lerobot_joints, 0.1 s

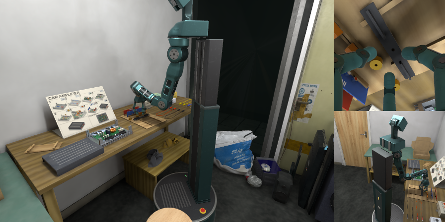R joints 41 10 107 -39 -102 -118, 308 -289 903, 0 0 -100, 45 89 0, 43, tips 0 -30 152, 25 15 152, -27 15 152. Torso joints 738. Base. Camera 389 1072 1422, -20 -91 -35, -98 22 0
{"j1.pos": 41.2, "j2.pos": 10.3, "j3.pos": 107.4, "j4.pos": -39.5, "j5.pos": -102.5, "j6.pos": -118.4, "grip.pos": 29, "thumb_x.pos": 0.0, "thumb_y.pos": -29.9, "thumb_z.pos": 152.4, "index_x.pos": 25.5, "index_y.pos": 14.7, "index_z.pos": 152.0, "middle_x.pos": -26.5, "middle_y.pos": 15.3, "middle_z.pos": 152.3, "t1.pos": 737.9, "forward.pos": 0.0, "left.pos": 0.0, "turn_left.pos": 0.0}

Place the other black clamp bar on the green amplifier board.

{"j1.pos": 40.9, "j2.pos": 10.0, "j3.pos": 107.0, "j4.pos": -39.5, "j5.pos": -102.0, "j6.pos": -117.8, "grip.pos": 29, "thumb_x.pos": 0.0, "thumb_y.pos": -30.4, "thumb_z.pos": 152.3, "index_x.pos": 25.1, "index_y.pos": 14.6, "index_z.pos": 151.9, "middle_x.pos": -26.8, "middle_y.pos": 15.5, "middle_z.pos": 152.6, "t1.pos": 737.9, "forward.pos": -0.3, "left.pos": 0.0, "turn_left.pos": 0.0}
